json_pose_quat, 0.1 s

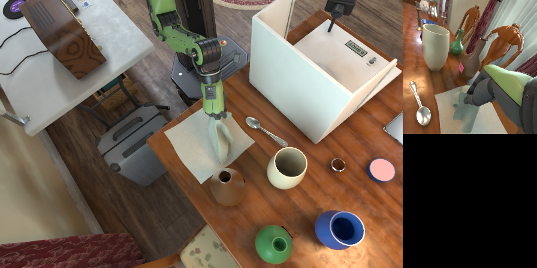R 621 -332 170, 12 13 -98, 70 -72 -1, 0, tips 15 38 126, 16 52 126, 6 45 63, -10 43 56. Camera 950 -541 983, -37 12 -92, 61 78 -14
{"arm": {"position": [0.621, -0.332, 0.170], "rotation": [0.037, -0.923, -0.374, -0.081], "gripper": 0.000, "thumb": [0.015, 0.038, 0.126], "index": [0.016, 0.052, 0.126], "middle": [0.006, 0.045, 0.063], "ring": [-0.010, 0.043, 0.056]}}

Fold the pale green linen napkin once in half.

{"arm": {"position": [0.620, -0.342, 0.183], "rotation": [0.045, -0.942, -0.311, -0.120], "thumb": [0.017, 0.057, 0.119], "index": [0.020, 0.034, 0.118]}}
